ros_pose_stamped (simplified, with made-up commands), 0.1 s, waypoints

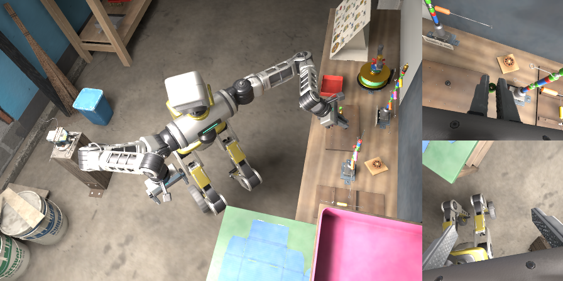R 298 -272 353, 0 0 -100, 0 -100 0, 110. L 426 449 225, 50 51 -70, 72 -70 0, 12. Base. Camera 863 -241 1388, -52 16 -84, 55 82 -19
right_pose: {position: {x: 0.2984, y: -0.2718, z: 0.3534}, orientation: {x: 1.000, y: 0.000, z: 0.000, w: 0.000}}
right_gripper: {position: 0.1100}
left_pose: {position: {x: 0.4265, y: 0.4492, z: 0.2249}, orientation: {x: -0.850, y: -0.358, z: -0.355, w: 0.150}}
left_gripper: {position: 0.0119}
base: {forward: 0.0000, left: 0.0000, turn_left: 0.000}

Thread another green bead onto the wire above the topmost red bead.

right_pose: {position: {x: 0.2984, y: -0.2716, z: 0.3543}, orientation: {x: 1.000, y: 0.000, z: 0.000, w: 0.000}}
left_pose: {position: {x: 0.4520, y: 0.4217, z: 0.3254}, orientation: {x: -0.882, y: -0.261, z: -0.376, w: 0.112}}
left_gripper: {position: 0.0089}
